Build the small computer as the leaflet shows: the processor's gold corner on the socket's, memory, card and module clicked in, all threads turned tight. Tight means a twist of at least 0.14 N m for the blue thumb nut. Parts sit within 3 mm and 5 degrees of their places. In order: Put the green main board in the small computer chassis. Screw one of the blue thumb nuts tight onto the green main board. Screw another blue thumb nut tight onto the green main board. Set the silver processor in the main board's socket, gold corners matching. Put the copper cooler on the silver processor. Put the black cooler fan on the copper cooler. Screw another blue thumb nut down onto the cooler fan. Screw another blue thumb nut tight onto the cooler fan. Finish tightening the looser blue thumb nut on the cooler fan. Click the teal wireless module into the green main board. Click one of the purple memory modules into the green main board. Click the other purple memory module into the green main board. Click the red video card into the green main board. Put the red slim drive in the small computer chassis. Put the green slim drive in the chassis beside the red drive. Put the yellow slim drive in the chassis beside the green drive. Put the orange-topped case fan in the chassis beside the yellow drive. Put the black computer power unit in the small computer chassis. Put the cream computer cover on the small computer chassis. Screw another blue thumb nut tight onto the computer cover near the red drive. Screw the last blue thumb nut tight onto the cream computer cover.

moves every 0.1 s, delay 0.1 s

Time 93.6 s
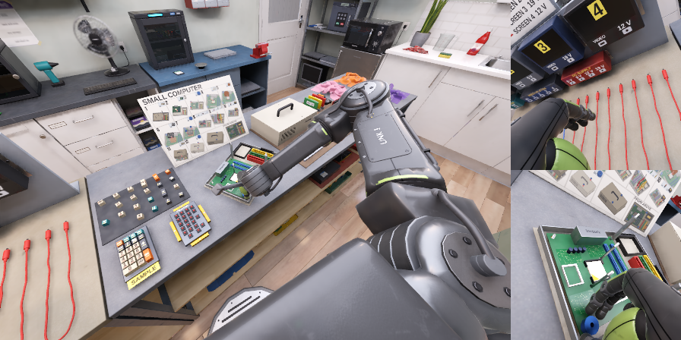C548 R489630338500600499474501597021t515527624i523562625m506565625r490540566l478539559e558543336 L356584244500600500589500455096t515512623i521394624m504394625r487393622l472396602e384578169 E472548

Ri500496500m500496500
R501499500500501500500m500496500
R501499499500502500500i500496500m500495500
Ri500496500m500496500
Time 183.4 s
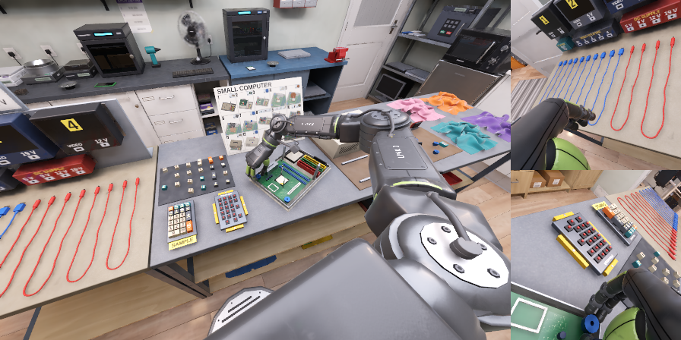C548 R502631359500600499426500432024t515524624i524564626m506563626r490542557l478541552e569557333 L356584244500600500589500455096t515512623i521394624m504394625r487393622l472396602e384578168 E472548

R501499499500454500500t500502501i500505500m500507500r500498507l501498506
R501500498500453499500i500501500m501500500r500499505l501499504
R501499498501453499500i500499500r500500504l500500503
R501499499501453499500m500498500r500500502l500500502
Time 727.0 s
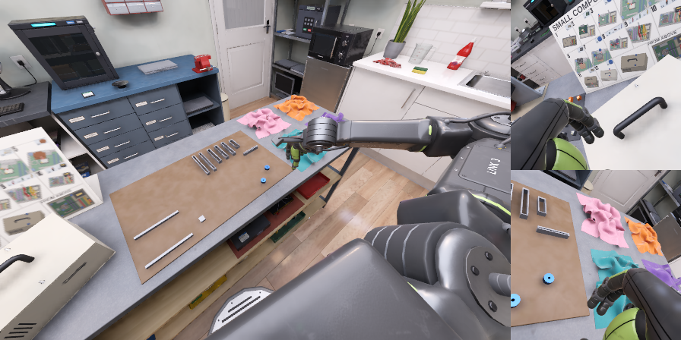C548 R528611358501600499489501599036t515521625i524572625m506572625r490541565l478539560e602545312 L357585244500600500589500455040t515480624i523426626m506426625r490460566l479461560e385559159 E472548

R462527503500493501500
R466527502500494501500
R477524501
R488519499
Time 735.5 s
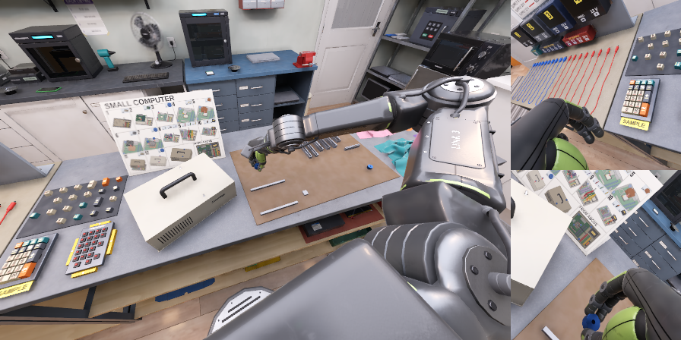C548 R501604349501600500446501584013t515533624i523561625m506561625r490543556l478542551e590536323 L356586243501600500590500455040t515480624i523426626m506426625r490460566l479461560e386559159 E472548

B507544541
B506534532
B504522521
B502509509
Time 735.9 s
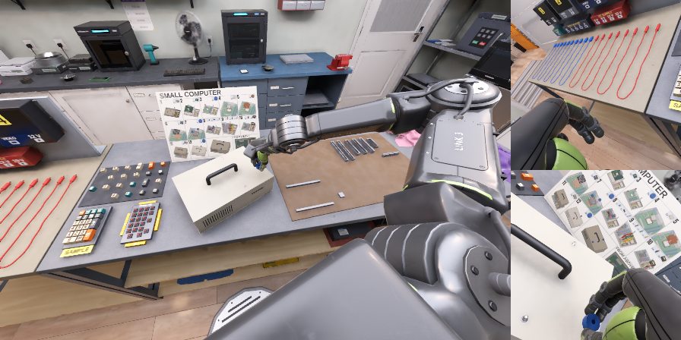C548 R503604349501600500447501585013t515533624i523561625m506561625r490543556l478542551e592537322 L358585244500600501589500455040t515480624i523426626m506426625r490460566l479461560e387559160 E472548

hold
hold
hold
hold
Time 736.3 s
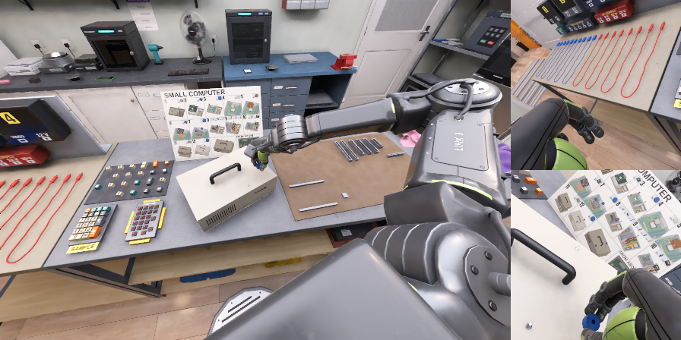C548 R502604349500600499447500585013t515533624i523561625m506561625r490543556l478542551e588537322 L357584244499600500589501455040t515480624i523426626m506426625r490460566l479461560e384559159 E472548

hold
hold
hold
hold
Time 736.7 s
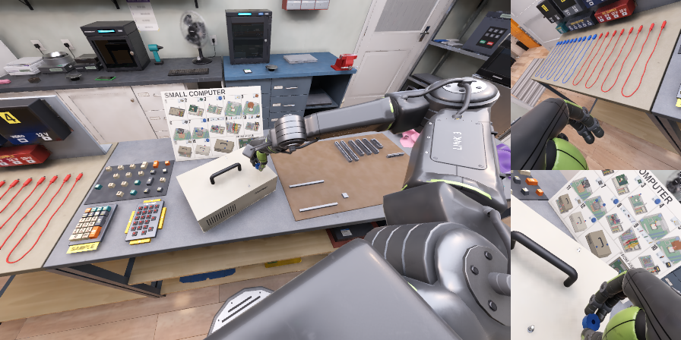C548 R502604349500600500447501585013t515533624i523561625m506561625r490543556l478542551e589537322 L357585244500600500589500455040t515480624i523426626m506426625r490460566l479461560e385559159 E472548

R500498496500495500500
R496497491500490500500
R494496488500487500500
R493496487500486501500t501515495i499492498m500491496
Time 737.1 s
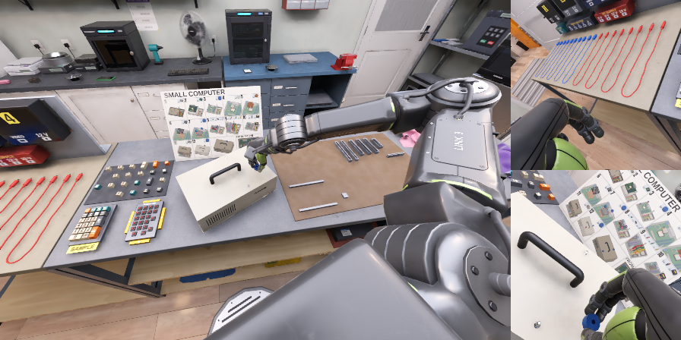C548 R500603346500600500436501577013t515533624i523561625m506561625r490543556l478542551e590537322 L357585243500600500589500455040t515480624i523426626m506426625r490460566l479461560e385559159 E472548

R493496486500485501500
R494497486500484500500
R494497486500484500500
R493497486500485500500
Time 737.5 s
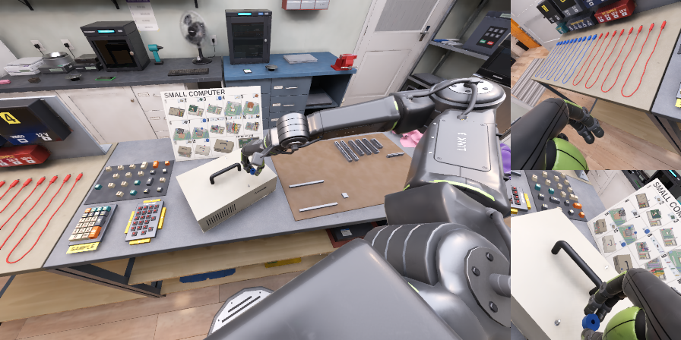C548 R496602340500600500420500560013t515533624i524561625m507561625r490543556l478542551e590536321 L357585244500600500589500455040t515480624i523426626m506426625r490460566l479461560e385559159 E472548

R493499487500485500500
R494502488500487501500
R497509493500492501500e497500502
R500514497499497500500
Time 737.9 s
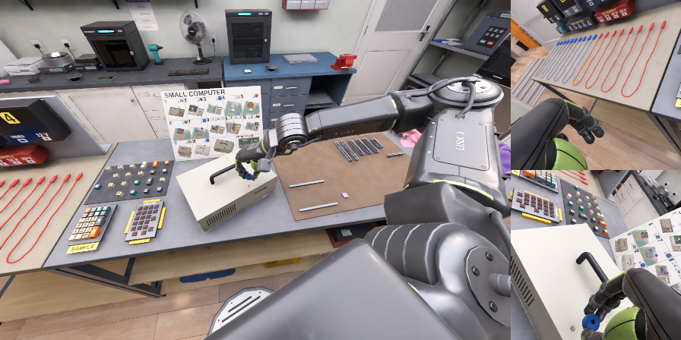C548 R493604335500600500410500544013t515533624i524561625m507561625r490543556l478542551e589536322 L357585244500600500589500455040t515480624i523426626m506426625r490460566l479461560e385559159 E472548

R501509499
hold
hold
R500504500
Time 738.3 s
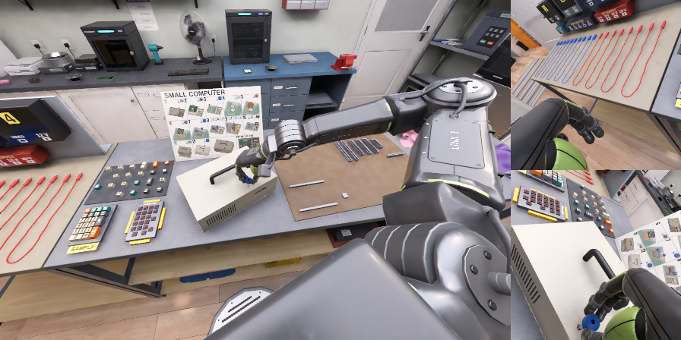C548 R493607335500600499410500544013t515533624i524561625m507561625r490543556l478542551e589537323 L357585244500600500589500455040t515480624i523426626m506426625r490460566l479461560e385559159 E472548

R499508500501500500500
R500506500
hold
Rt502516495
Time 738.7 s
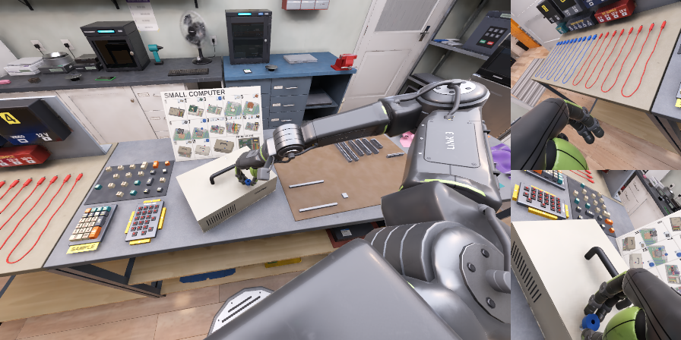C548 R493609335500600500410500544013t515533624i524561625m507561625r490543556l478542551e588538323 L357585244500600500589500455040t515480624i523426626m506426625r490460566l479461560e385559159 E472548

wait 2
R501501500
R501504500
R501505500
R501504500
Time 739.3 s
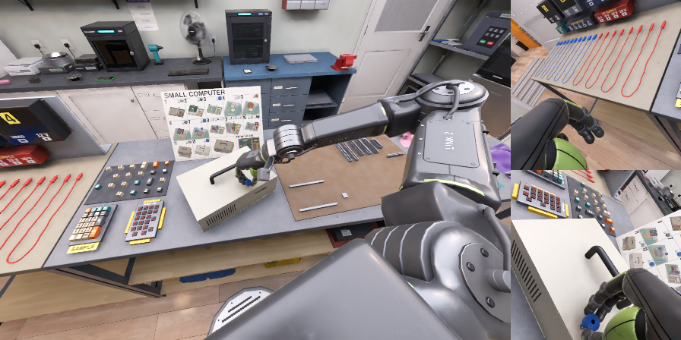C548 R493611336500600500410500544013t515533624i524561625m507561625r490543556l478542551e587539324 L357585244500600500589500455040t515480624i523426626m506426625r490460566l479461560e385559159 E472548

R501502500
R501500500
hold
hold
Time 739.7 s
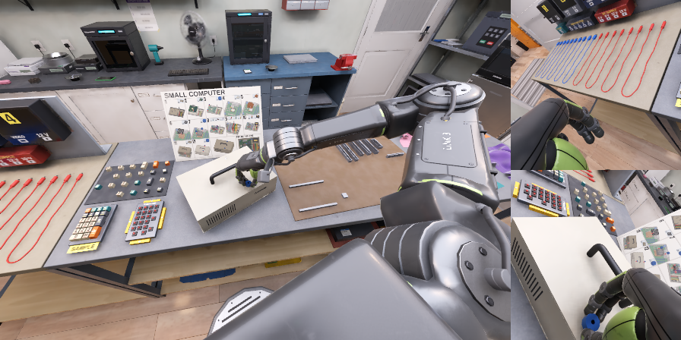C548 R493611336500600500410500544012t515533625i524560625m507560625r490543556l478542551e587539324 L357585244500600500589500455040t515480624i523426626m506426625r490460566l479461560e385559159 E472548

R501500500499513500500
R501500500499528500500
R501501499500541499500e481512513
R501500499500549499500
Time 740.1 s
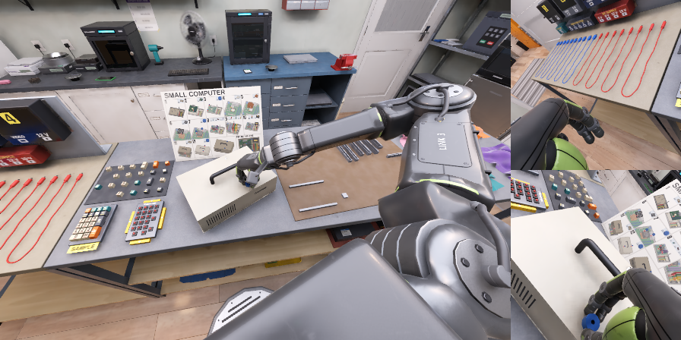C548 R493611336500600499433501574012t515533624i524560625m507560625r490543556l478542551e583541327 L357585244500600500589500455040t515480624i523426626m506426625r490460566l479461560e385559159 E472548

R501500500500553500500
R500500500501554500500e443497522
R501500500501554499500
R501500500500553499500e443500511
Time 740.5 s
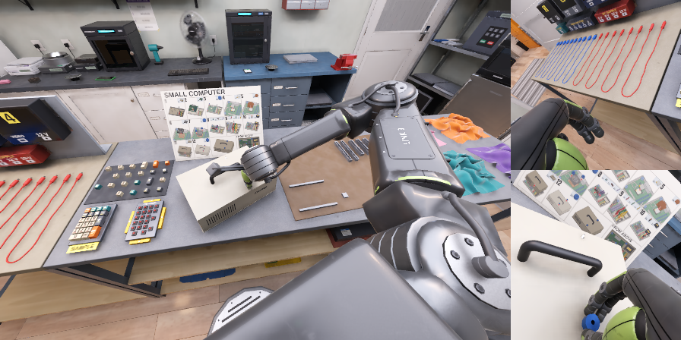C548 R493611336499600500506500600012t515532625i524560625m507560625r490543556l478542551e561543335 L357585244500600500589500455040t515480624i523426626m506426625r490460566l479461560e385559159 E472548

R501500500500553499500e447488506
R501500500500553499500t504517495m499493497e449473500
R501500500500553499500e454469495
R501499500500554500500
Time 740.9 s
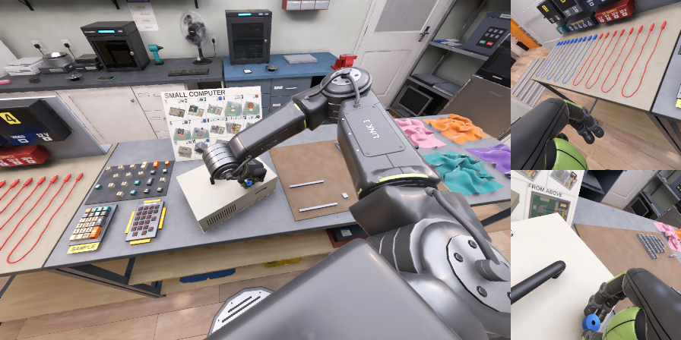C548 R493611336500600500577500564012t515532625i524560625m506560625r490543556l478542551e540534335 L357585244500600500589500455040t515480624i523426626m506426625r490460566l479461560e385559159 E472548

R501499500499554500500
R501500501499554500500
R501500501499554500500
R501500500500554500500
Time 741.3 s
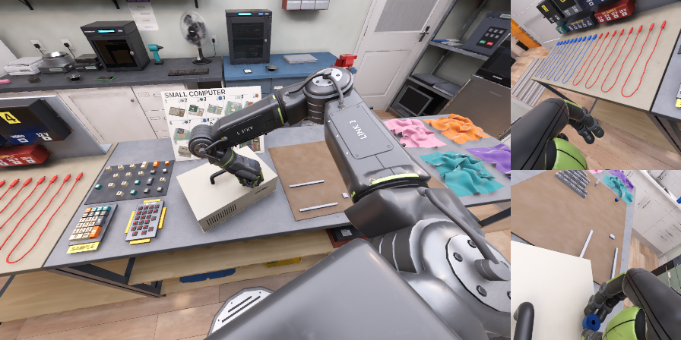C548 R493611336501600500599499488012t515533625i524560625m506560625r490543556l478542551e536538336 L357585244500600500589500455040t515480624i523426626m506426625r490460566l479461560e385559159 E472548

R501500500500554501500
R501500501500553501500
R502500501499553501500e520506502
R502500501500554501500
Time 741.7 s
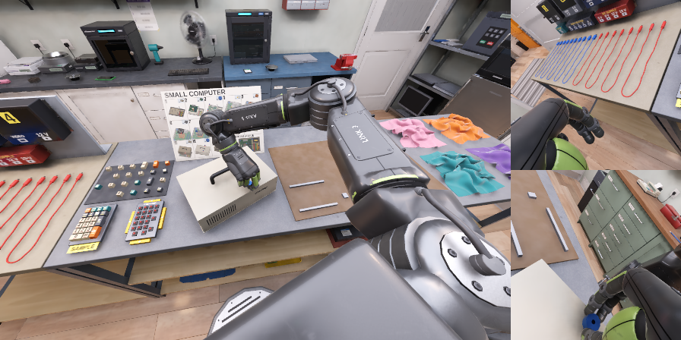C548 R493611336501600500560499420012t515533625i524560625m506560625r490543556l478542551e542542337 L357585244500600500589500455040t515480624i523426626m506426625r490460566l479461560e385559159 E472548

R502499501500554501500i498491497
R502499501500554501500
R502500500500554501500
R502500501500554502500e548497490
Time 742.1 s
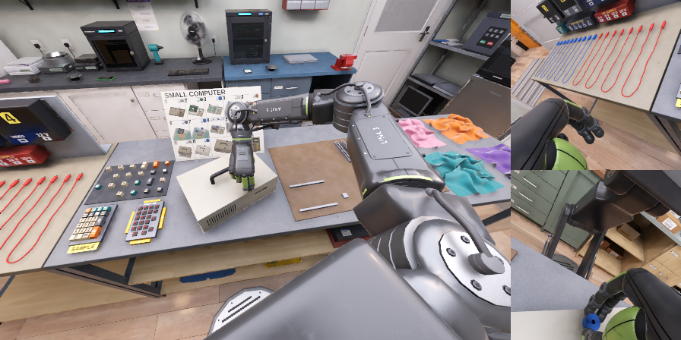C548 R493612336502600500483500401012t515533625i524560625m506561625r490543556l478542551e559544335 L357585243500600500589500455040t515480624i523426626m506426625r490460566l479461560e385559159 E472548

R502499501500554502500
R502499500500553501500
R502499500500547501500
R501499501500539501500
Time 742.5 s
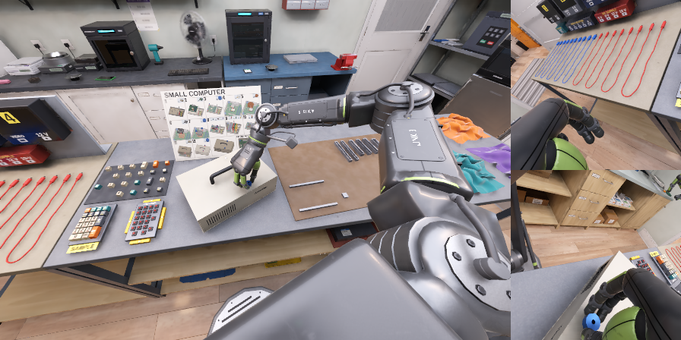C548 R493611336501600499419501442012t515533625i524561625m506561625r490543556l478542551e577541330 L357585243500600500589500455040t515480624i523426626m506426625r490460566l479461560e385559159 E472548

R501499500500522501500
hold
R501499500501501501500
hold
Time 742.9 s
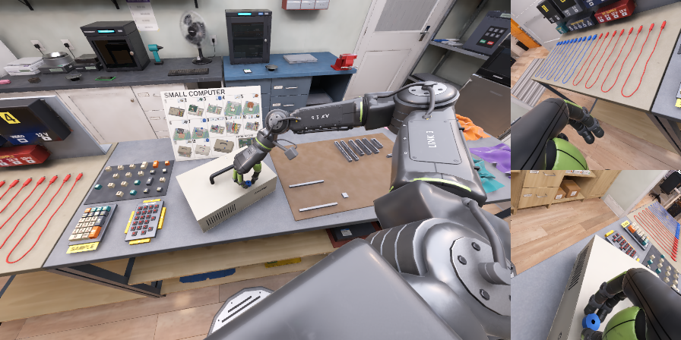C548 R493611336501600499409500459012t516533625i524561625m506560625r490543556l478542551e581540327 L357585244500600500589500455040t515480624i523426626m506426625r490460566l479461560e385559159 E472548

hold
R501500500t501512496i498493497m500495498
R500500500500497500500t500504499i499498499m500498499
R499500499500486500500t500499500i500501500m500501500
R499501499500473500500t500497500i500503500m500503500
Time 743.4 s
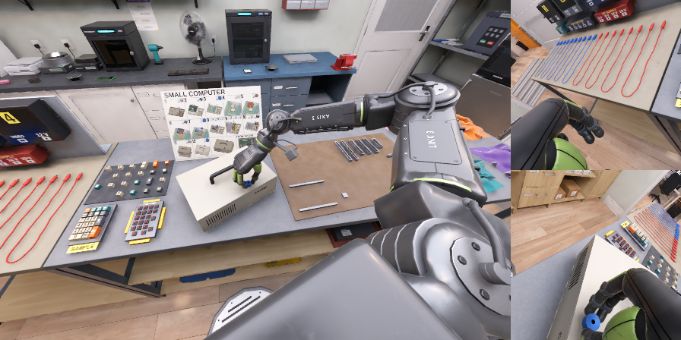C548 R493611336500600500411500454014t516532625i524561625m506561625r490543556l478542551e579541329 L357585244500600500589500455040t515480624i523426626m506426625r490460566l479461560e385559159 E472548

R500501498500460500500t500496500i500505500m500505500
R500500498500451500500t499494499i500507500m500508500r500498504l501498502e460502515
R500499498500447500500t499494499i500504500m500504500l500499503
R501499498500446499500t499497499r500498507l500498506
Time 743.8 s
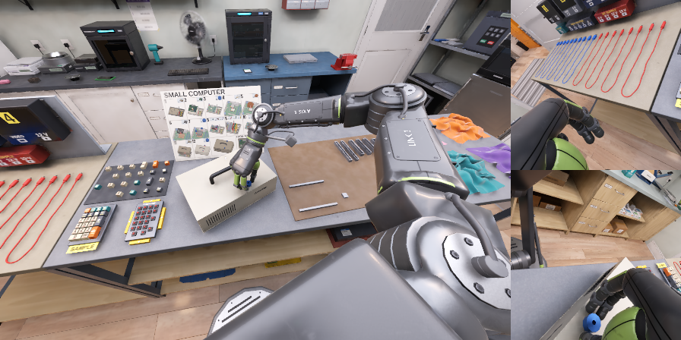C548 R493612335500600500456500410026t516527624i524568625m506567625r490542558l478541552e564543334 L357585243500600500589500455040t515480624i523426626m506426625r490460566l479461560e385559159 E472548

R502499499500447499500t499500500m501500500r500500504
R502499499500447500500r500500504l500500503
R503499499500447500500r500500502l501500502
R503499500501447499500t500501500r500500502e467493500
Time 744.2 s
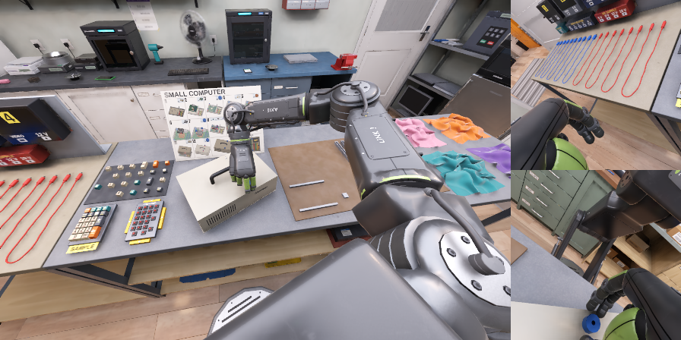C548 R493612335499600499535500406028t515525624i524568625m507568625r490541563l478540558e547543337 L357585243500600500589500455040t515480624i523426626m506426625r490460566l479461560e385559159 E472548

R502499500501447499500r500500502e468485498
R502499500501446499500l500500501e474480496
R502499501501447499500r500499501
R502498501500448500500e488483496
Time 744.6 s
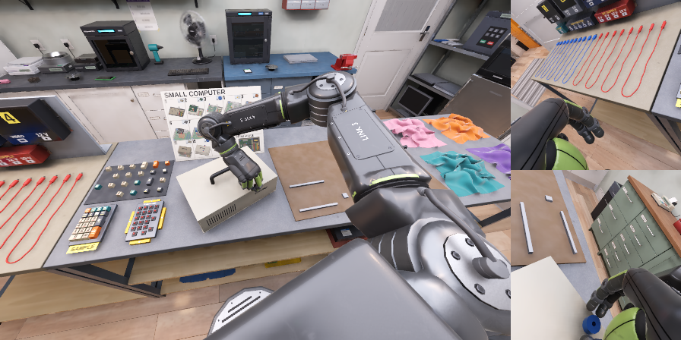C548 R494612335500600500592500462027t515526624i524568625m507568625r490541566l479539559e537537335 L357585243500600500589500455040t515480624i523426626m506426625r490460566l479461560e385559159 E472548

R502499500500448500500e492477495
R502499501500448500500
R501499500500447499500
R501499500500448500500
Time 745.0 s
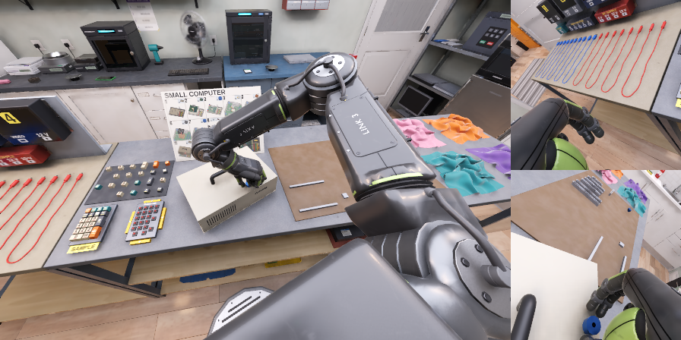C548 R494612336500600499591500540027t515526624i524568625m507568625r490540566l478539559e537529334 L357585243500600500589500455040t515480624i523426626m506426625r490460566l479461560e385559159 E472548

R501499500500448500500
R501499500500448500500
R500499500500448501500
R500499500500447501500e550507497
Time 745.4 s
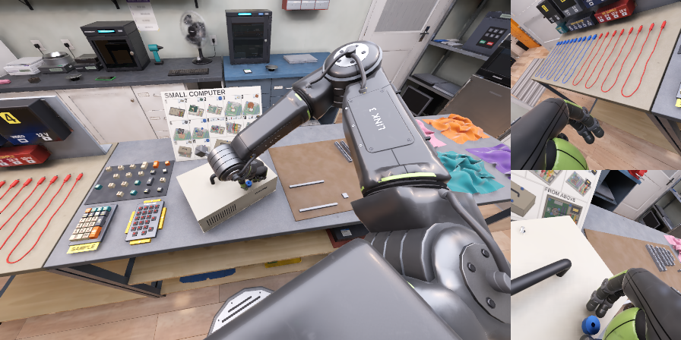C548 R493612336500600499534501594027t515526624i524568625m507568625r490540566l478539559e550526333 L357585243500600500589500455040t515480624i523426626m506426625r490460566l479461560e385559159 E472548

R500499499500447500500e560519495
R501499500500448501500e564524489
R501500500500449501500
R501499500500450501500
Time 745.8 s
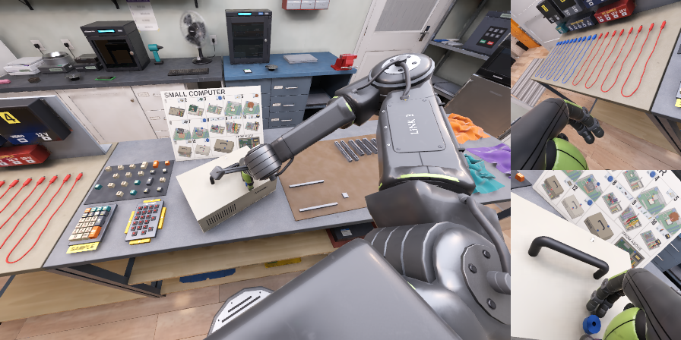C548 R493612336501600499456501590027t515526624i524568625m507568625r490540566l478539559e575533329 L357585244500600500589500455040t515480624i523426626m506426625r490460566l479461560e385559159 E472548

R500499500500456501500e534509485
R500499501500464501500e526513489
R501499501500477501500
R501499501499491501500
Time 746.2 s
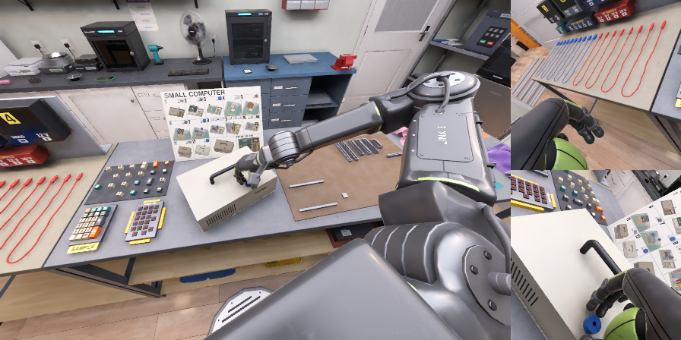C548 R492612336501600500412501547027t515526624i524568625m507568625r490540566l478539559e585536325 L357585244500600500589500455040t515480624i523426626m506426625r490460566l479461560e385559159 E472548

hold
R501499500500500501500
hold
Rt500502500i500498500m500499500
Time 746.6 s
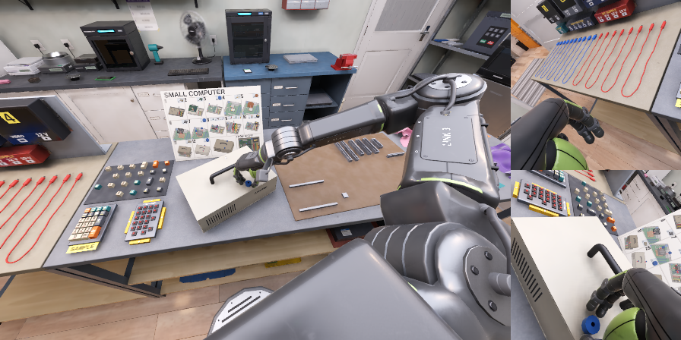C548 R492611336500600499410500543027t515526624i524568625m507568625r490540566l478539559e586536324 L357585244500600500589500455040t515480624i523426626m506426625r490460566l479461560e385559159 E472548

R501499500500501500500t500504500i500495500m500496500
Rt500504500e501504500
R500500500500501500500t500504500i500495500m500496500
R501500500500502500500t500499500i500495500m500496500e500506501
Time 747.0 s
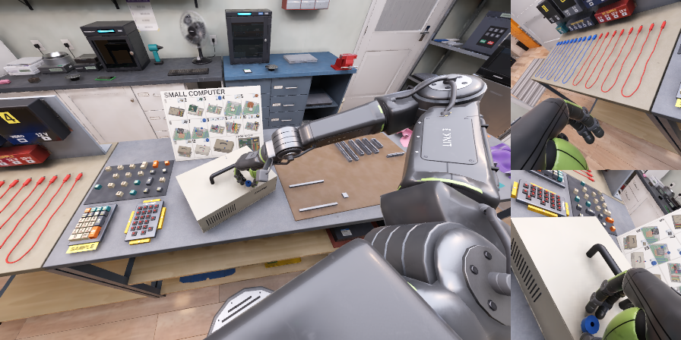C548 R492611336500600499410500544021t515528624i524564625m507564625r490540566l478539559e586537324 L357584244500600500589500455040t515480624i523426626m506426625r490460566l479461560e385559159 E472548

R501499500i500495500m500496500e502506500
R501499500500501500500i500495500m500496500
R501500499500501500500i500499500m500496501
R501499499500502500500m500496501
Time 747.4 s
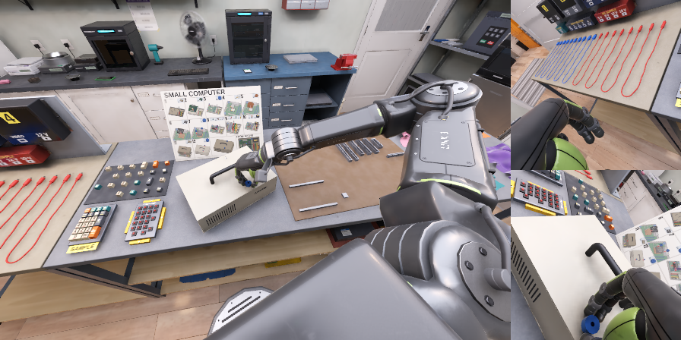C548 R492611336500600499411500546017t515527624i524559626m507560625r490540566l478539559e586538324 L357585243500600500589500455040t515480624i523426626m506426625r490460566l479461560e385559159 E472548

R502499499500511500500m500495500
R502499499500523500500
R501500500500536500500t501507499i499496499m499497498
R501500500500546500500t501514497i499493498m499493496r500500497l501500498
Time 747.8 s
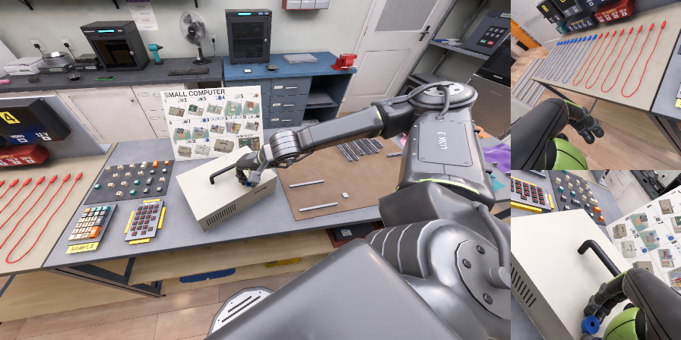C548 R493611336500600499426501567017t515527624i524560626m507557626r490540566l478539559e583540327 L357584244500600500589500455040t515480624i523426626m506426625r490460566l479461560e385559159 E472548

R502499499500551500500t502519495i498491497m499491495
R501499499500553500500r500500497l501500497
R501499499500553499500t503518495i498491497m499491496r500500497
R501499499500553499500r500500497l500500498e445502512
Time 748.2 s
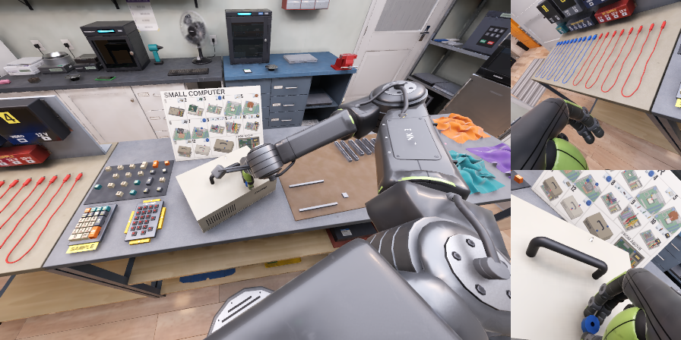C548 R493611336499600499494501600013t514529624i523558625m506556625r490540563l479539557e563543335 L357584244500600500589500455040t515480624i523426626m506426625r490460566l479461560e385559159 E472548

R501499499500553499500m500491496r500500497l500500498e444488506
R501499499500552499500e447473500
R501499499500553499500r500501497l500501498e454470496
R501498500500553499500e466483496
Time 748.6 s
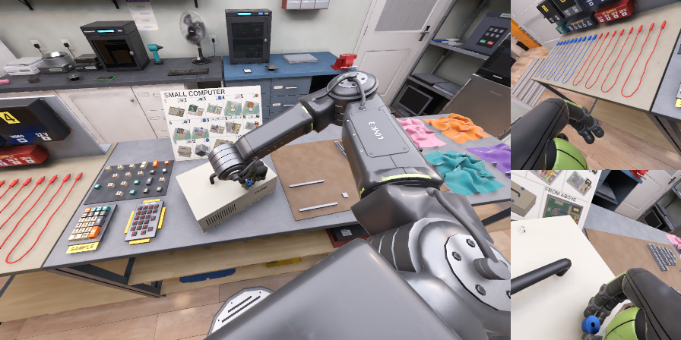C548 R494612336500600499567501574013t514529624i523558625m507556625r490540560l479539554e541534336 L357585244500600500589500455040t515480624i523426626m506426625r490460566l479461560e385559159 E472548

R500498500500554500500r500501498l500501498e474491496
R500499500500554500500
R500499500500553500500r500501498l500501498
R500499500500553501500
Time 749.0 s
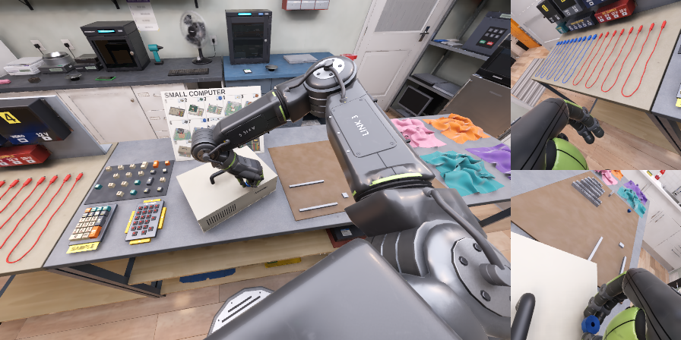C548 R494612336501600500600499502013t513529624i523558625m507557626r490541557l478541552e535535335 L357585244500600500589500455040t515480624i523426626m506426625r490460566l479461560e385559159 E472548

R500499501500553501500e508507502
R500498501500553501500r499502499
R500499501500553501500
R500499501500554501500
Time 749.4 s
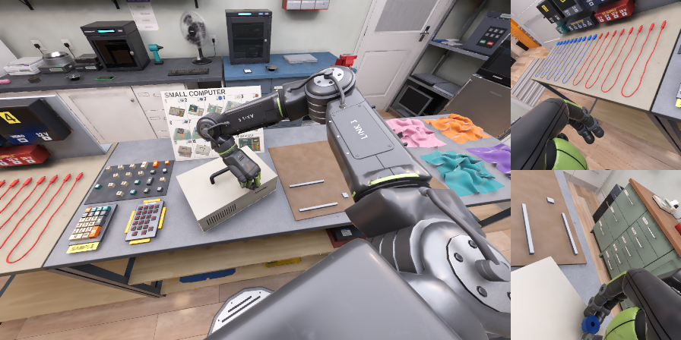C548 R494612335501600500571499430013t513530624i523558626m507557626r490543556l478542551e541538336 L357585244500600500589500455040t515480624i523426626m506426625r490460566l479461560e385559159 E472548

R500498501500554501500
R501499501500554501500
R501499501500554501500
R501498502500554501500
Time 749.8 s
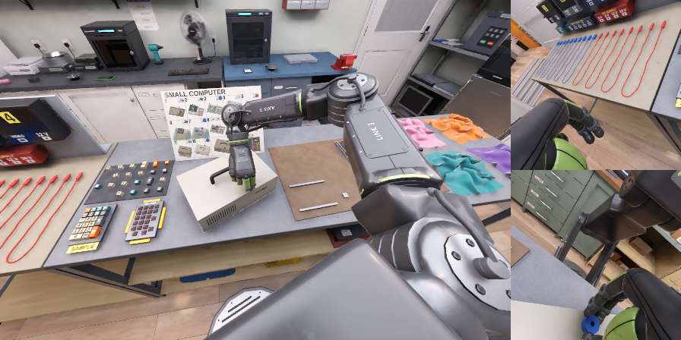C548 R493612335501600500498500400013t514530624i523558626m507557626r490543555l478542551e557540335 L357585243500600500589500455040t515480624i523426626m506426625r490460566l479461560e385559159 E472548

R501498502500554501500
R501499502501554501500
R502498502501549501500
R502498501500541501500
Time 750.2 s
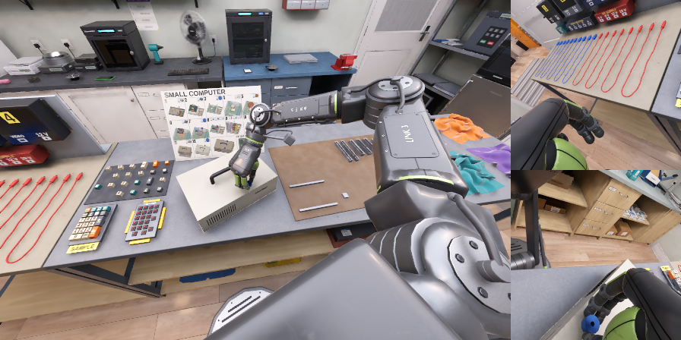C548 R493612335502600500427501432013t514530624i524558626m507557626r490543556l478542551e575538330 L357585243500600500589500455040t515480624i523426626m506426625r490460566l479461560e385559159 E472548

R502498501500527502500
R502498500500511502500
hold
hold
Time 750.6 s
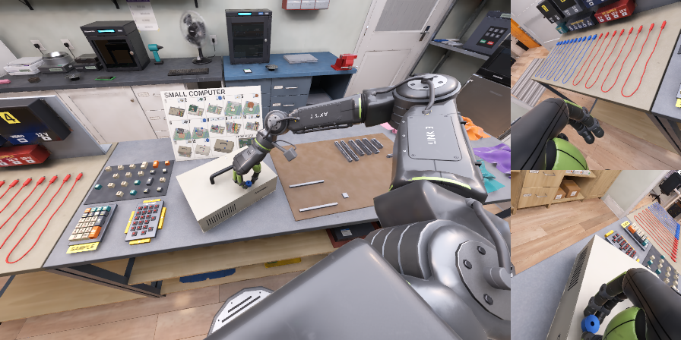C548 R492612335500600499409500459013t514530624i524558626m507557626r490543556l478542551e580537328 L357585243500600500589500455040t515480624i523426626m506426625r490460566l479461560e385559159 E472548

Rt503511497i499493498m499494497
R501498500501497500500t501503499i500498499m500498499
R501498499501486500500t500498500i500502500m500502500
R502499499500473500500t500497500i500504500m500504500
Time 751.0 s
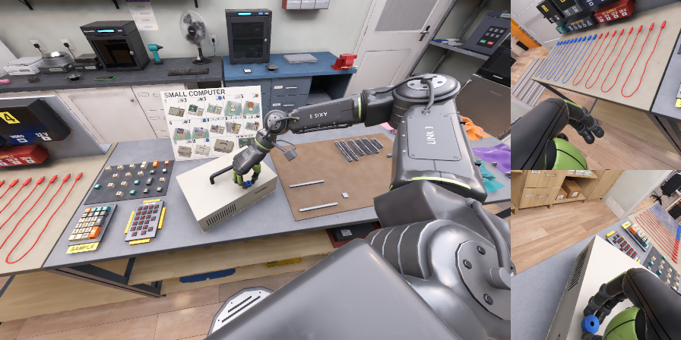C548 R492612335501600500413500451015t515528624i524560626m507558626r490543556l478542551e578538329 L357585243500600500589500455040t515480624i523426626m506426625r490460566l479461560e385559159 E472548

R502499499500460500500t500494500i500508500m500509500r500499501l500500501e470505513
R501499500500451500500i500509499m500511499r500498504l500499504
R500499499500448500500t500499500i500505500m500509499l500499503
R501499499500448500500m500503500r500499506l501498505
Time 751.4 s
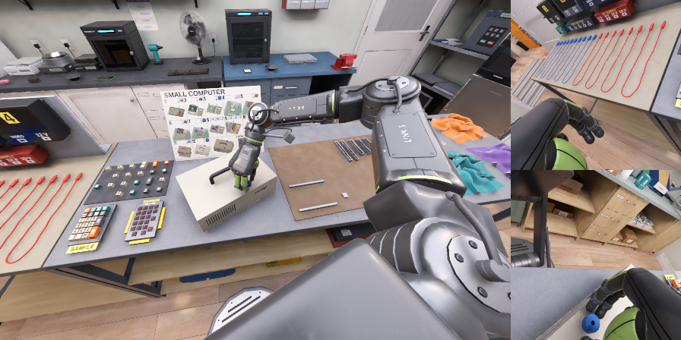C548 R493611335500600500465500406030t514523624i524569625m507569625r490541559l478541554e563540334 L357585243500600500589500455040t515480624i523426626m506426625r490460566l479461560e385559159 E472548

R502499499500447500500i500499500m500499500l501500503
R502499499500446499500t501501500r500500502l500500503e456496504
R502500500501447499500r500500502l500500502
R502499501501448500500r500500502
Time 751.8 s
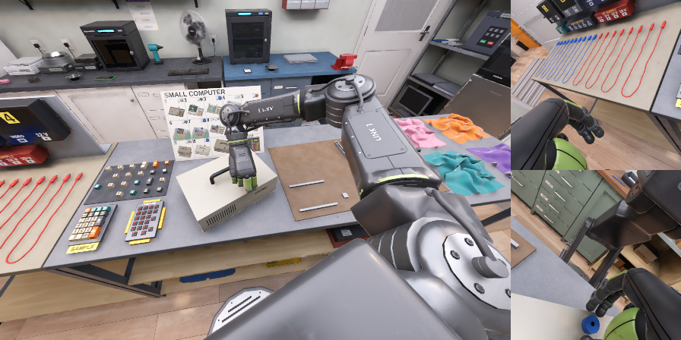C548 R493612335500600499544499410028t515525624i524568625m507569625r490541563l478540558e545540336 L357585243500600500589500455040t515480624i523426626m506426625r490460566l479461560e385559159 E472548

R502500500500447500500t500501500
R502499500501447500500r500500502l501500501
R502499501501448500500e483485496
R502499501501448500500r500499501e484476494
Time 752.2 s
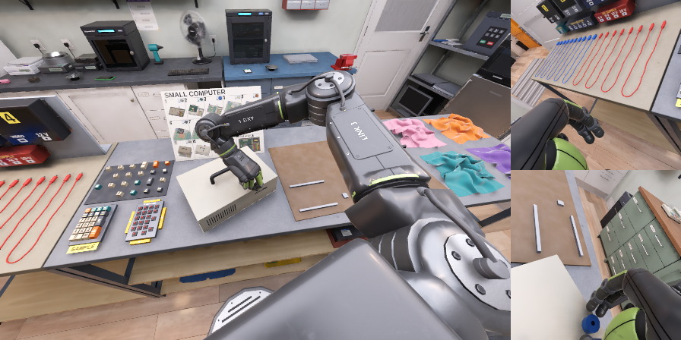C548 R494612336500600499596500471027t515526624i524568625m507568625r490541565l479540559e536536335 L357585243500600500589500455040t515480624i523426626m506426625r490460566l479461560e385559159 E472548

R502499500501447500500l500499501
R502499500500447500500
R501500501500448500500
R501499501500447500500
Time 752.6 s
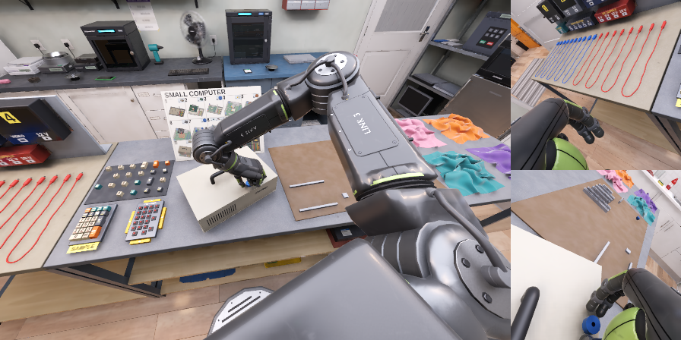C548 R494612336500600499587501550027t515526624i524568625m507568625r490540566l478539560e537529334 L357585244500600500589500455040t515480624i523426626m506426625r490460566l479461560e385559159 E472548

R501499500500448500500
R501499500501448500500
R501499500501448500500
R500499500500447500500e548504497
